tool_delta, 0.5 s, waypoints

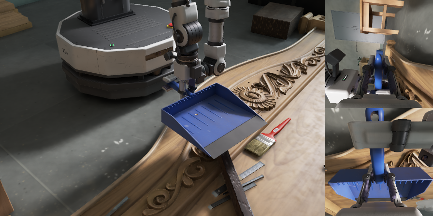R 77 581 863, 3 100 -7, 77 2 64, 20. L 16 558 920, -78 -1 -62, -4 100 3, 21. Camera 777, 0 58 81, 100 1 0

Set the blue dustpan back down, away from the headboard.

R500500500500500500480 L500500500500500500551
